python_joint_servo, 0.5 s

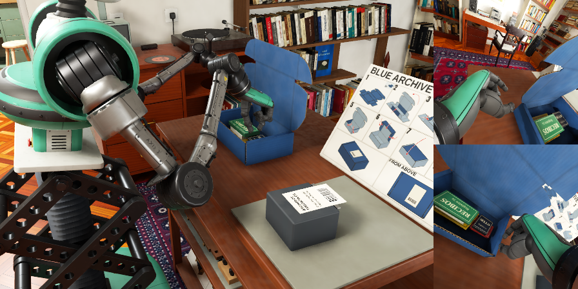R joints 37 23 -30 124 13 -102 38, 501 -114 845, -1 -1 -100, 100 -1 -1, 5, tips 15 32 124, 16 61 125, 7 44 75, -10 40 66, -21 39 60. L joints 41 14 13 79 63 -78 9, 637 211 856, -1 -85 -53, -100 2 0, 18, tips 16 -23 124, 15 -70 125, 6 -44 74, -10 -40 66, -21 -39 60. Torso joints 182. Base. Camera -4 -962 1298, 37 81 -46, 91 -42 -2
right.servo_j([0.643, 0.399, -0.525, 2.157, 0.225, -1.774, 0.662])
right.gripper.move(0.005)
right.move_thumb(0.015, 0.032, 0.124)
right.move_index(0.016, 0.061, 0.125)
right.move_middle(0.007, 0.044, 0.075)
right.move_ring(-0.010, 0.040, 0.066)
right.move_little(-0.021, 0.039, 0.060)
left.servo_j([0.712, 0.241, 0.218, 1.379, 1.102, -1.357, 0.160])
left.gripper.move(0.018)
left.move_thumb(0.016, -0.023, 0.124)
left.move_index(0.015, -0.070, 0.125)
left.move_middle(0.006, -0.044, 0.074)
left.move_ring(-0.010, -0.040, 0.066)
left.move_little(-0.021, -0.039, 0.060)
torso.move(0.182)
base.move(0.000, 0.000, 0.000)

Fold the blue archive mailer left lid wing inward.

right.servo_j([0.572, 0.422, -0.540, 2.128, 0.192, -1.677, 0.671])
right.move_thumb(0.015, 0.033, 0.124)
right.move_middle(0.006, 0.044, 0.075)
right.move_ring(-0.010, 0.041, 0.066)
left.servo_j([0.716, 0.240, 0.216, 1.371, 1.100, -1.354, 0.158])
left.move_thumb(0.015, -0.024, 0.124)
left.move_middle(0.006, -0.044, 0.073)
left.move_ring(-0.010, -0.040, 0.065)
